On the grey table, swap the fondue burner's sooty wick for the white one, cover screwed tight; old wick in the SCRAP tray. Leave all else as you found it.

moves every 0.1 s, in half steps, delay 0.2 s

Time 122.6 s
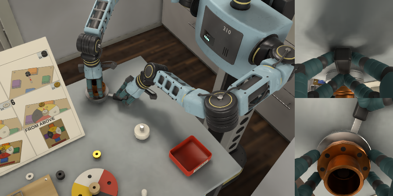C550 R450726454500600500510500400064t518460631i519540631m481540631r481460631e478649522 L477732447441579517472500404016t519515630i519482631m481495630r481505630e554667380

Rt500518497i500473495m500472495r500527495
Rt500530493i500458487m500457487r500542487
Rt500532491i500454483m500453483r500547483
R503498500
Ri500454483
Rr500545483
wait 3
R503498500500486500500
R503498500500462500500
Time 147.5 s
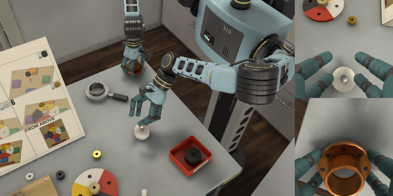C550 R487732488500600500448500415060t519463631i519538631m481539631r481463631e489660563 L495709404450577459437500577030t519523631i519476631m481477631r481523631e568632375

L504546499e482518507
L503554497
L503550497
L503540500
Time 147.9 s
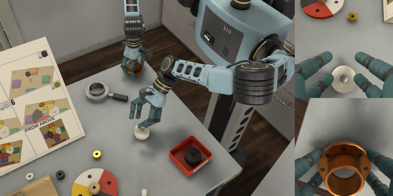C550 R487732488500600500448500415060t519463631i519538631m481539631r481463631e489660563 L495716404451577459437500577030t519523631i519476631m481477631r481523631e565635376

L503532500
L504526502
L503516500
hold
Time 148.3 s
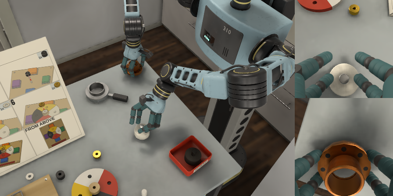C550 R487732488500600500448500415060t519463631i519538631m481539631r481463631e489660563 L495722404450577459437500577030t519523631i519476631m481477631r481523631e563638376

hold
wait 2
Lt500495500i500506500m500505500r500495500
hold
Lt500495500i500506500m500505500
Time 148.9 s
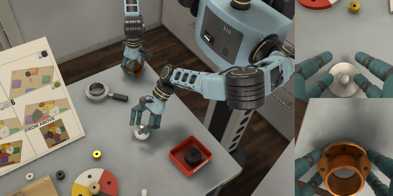C550 R487732488500600500448500415060t519463631i519538631m481539631r481463631e489660563 L495723404450577459437500577030t519523631i519476631m481477631r481523631e562639376

Lt500495500i500506500m500505500r500495500
Lt500495500i500506500m500505500r500496500
Lt500495500i500506500m500505500r500496500
Lt500495500i500506500m500505500r500496500
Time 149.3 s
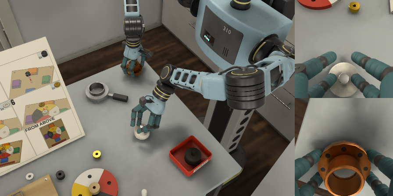C550 R487732488500600500448500415060t519463631i519538631m481539631r481463631e489660563 L495723404450577459437500577014t519515631i519485631m481484631r481517631e562639376

Lt500495500i500506500m500502500r500495500
Lt500495500i500506500m500499500r500501500
Lt500495500i500506500r500501500
Lt500498499i500502499m500503499r500498499
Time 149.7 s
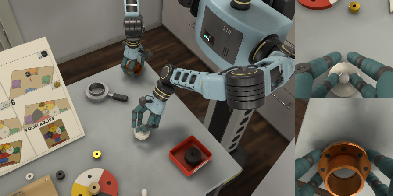C550 R487732488500600500448500415060t519463631i519538631m481539631r481463631e489660563 L495723404450577459437500577003t519510631i519490631m481485632r481515632e562639376

Lt500497498i500506497m500508497r500491497
Lt500494496i500511494m500514495r500485495
Lt500490495i500516491m500519492r500480492
Lt500496498i500507496m500510496r500490496
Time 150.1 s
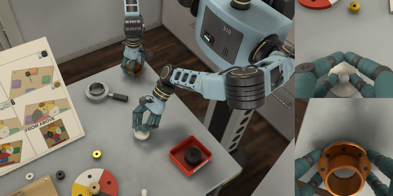C550 R487732488500600500448500415060t519463631i519538631m481539631r481463631e489660563 L495723404450577459437500577000t519507630i519494631m481486631r481514631e562639376

Lt500499500i500502499m500505498r500495498
Lt500500499
Lt500500499i500502499
Lt500499499
L503486500t500499500
L503470500
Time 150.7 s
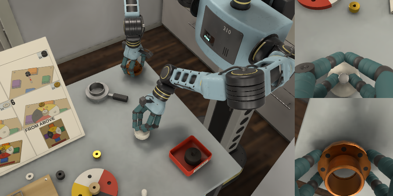C550 R487732488500600500448500415060t519463631i519538631m481539631r481463631e489660563 L495723404450577459437500577000t519508630i519494630m481486631r481514631e562639376

L504454499t500498500
L504444499i500503499
L502444499
L502450499
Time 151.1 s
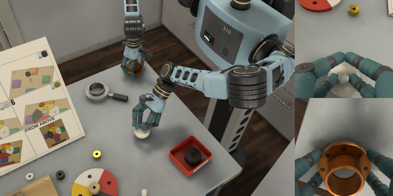C550 R487732488500600500448500415060t519463631i519538631m481539631r481463631e489660563 L495718404450577459437500577000t519508630i519494630m481486631r481514631e565636375

L502466499
hold
hold
hold
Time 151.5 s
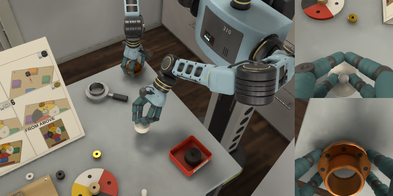C550 R487732488500600500448500415060t519463631i519538631m481539631r481463631e489660563 L495711404450577459437500577000t519507630i519494630m481486631r481514631e567633375

hold
L495492509502512499500
L483484521503526495500e506490501
L466472540504548492500
L448464560505566491500
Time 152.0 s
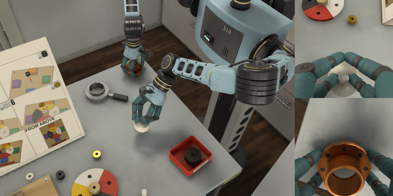C550 R487732488500600500448500415060t519463631i519538631m481539631r481463631e489660563 L495710405450577461439500579000t519507630i519494630m481486631r481514631e568632375

L427464582503584495500
L411470597503596500500
L408488600502594509500
L414502595502582512500e457536519
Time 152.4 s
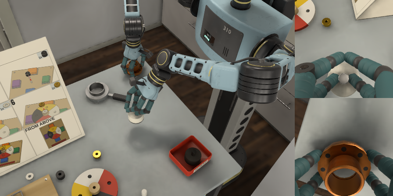C550 R487732488500600500448500415060t519463631i519538631m481539631r481463631e489660563 L483705417442581487480501598000t519507630i519494630m481486631r481514631e567632376

L431510576503558513500e458532524
L448512557500536510500
L471508534501518507500
L488504517
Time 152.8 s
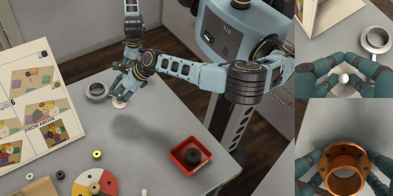C550 R487732488500600500448500415060t519463631i519538631m481539631r481463631e489660563 L470706431438578511517500599000t519507630i519494630m481486631r481514631e560637379

hold
hold
hold
hold
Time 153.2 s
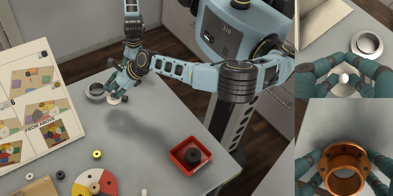C550 R487732488500600500448500415060t519463631i519538631m481539631r481463631e489660563 L468706434437577513520500598000t519507630i519494630m481486631r481514631e558638380

L493498513501500504500
L481496528502500509500
L462492551503500513500
L444490571505500519500
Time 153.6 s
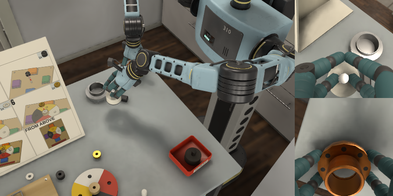C550 R487732488500600500448500415060t519463631i519538631m481539631r481463631e489660563 L467706435436575513520500598000t519507630i519494630m481486631r481514631e557639382

L432492585505500522500
L432498588506500523500
L444508574506500521500
L460518555504500517500
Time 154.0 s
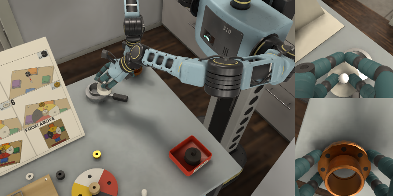C550 R487732488500600500448500415060t519463631i519538631m481539631r481463631e489660563 L456705448428568515520500598000t519507630i519494630m481486631r481514631e549643391

L478528530e480534529
L491530515e488526517
L498522504e495518507
L501512502501502502500e497506505
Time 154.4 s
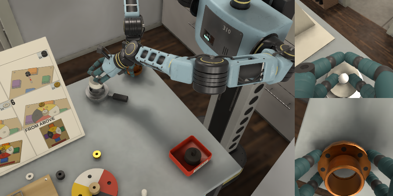C550 R487732488500600500448500415060t519463631i519538631m481539631r481463631e489660563 L450709455424563516520500598000t519507630i519494630m481486631r481514631e545649397

Le498504501
hold
hold
L504498499
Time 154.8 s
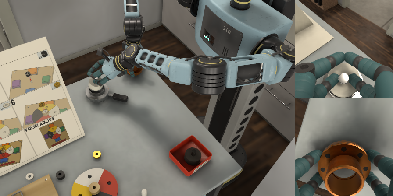C550 R487732488500600500448500415060t519463631i519538631m481539631r481463631e489660563 L450711455424562517521500598000t519507630i519494630m481486631r481514631e545650397

hold
L504500499
L504502499
L506506498500498503500
L507508497
